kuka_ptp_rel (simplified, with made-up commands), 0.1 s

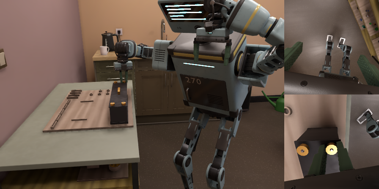R joints -51 62 95 139 98 -103 148, 230 -476 123, 0 0 -100, -80 59 0, 21. L joints 146 36 -73 103 122 -115 78, 401 161 353, 0 0 -100, 0 -100 0, 110. Torso joints 388. Base. Camera 1254 519 546, -72 -60 -34, -63 78 -3

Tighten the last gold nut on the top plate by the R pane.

R: PTP_REL {A1 0.01, A2 0.01, A3 -0.01, A4 -0.01, A5 0.02, A6 -0.02, A7 1.12}
R: GRIP(14.4)
